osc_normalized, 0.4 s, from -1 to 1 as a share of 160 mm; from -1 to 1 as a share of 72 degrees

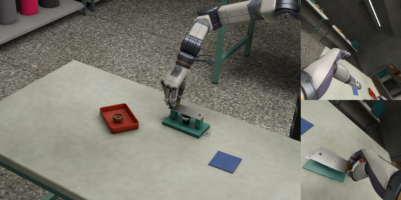R 388 -585 88, 0 1 -100, 90 -43 0, 19, tips 16 30 124, 24 64 125, 6 64 125, -10 43 56, -22 42 51. L 634 83 284, -8 -100 0, -99 8 -7, 96, tips 15 12 123, 21 -106 124, 4 -106 125, -13 -107 122, -28 -104 102. Base. Camera 1983 -362 1082, -84 -17 -52, -22 97 4

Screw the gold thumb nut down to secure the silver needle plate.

[0.006, 0.008, -0.002, 0.003, 0.005, -0.616, 0.92, -0.001, 0.022, 0.000, 0.000, -0.011, -0.001, 0.000, -0.007, -0.006, 0.000, 0.000, 0.000, 0.000, 0.000, 0.000, 0.000, 0.000, 0.000, 0.000, 0.000, 0.000, -1.00, 0.000, 0.000, 0.000, 0.000, 0.000, 0.000, 0.000, 0.000, 0.000, 0.000, 0.000, 0.000, 0.000, 0.000, 0.000, 0.000, 0.000, 0.000]
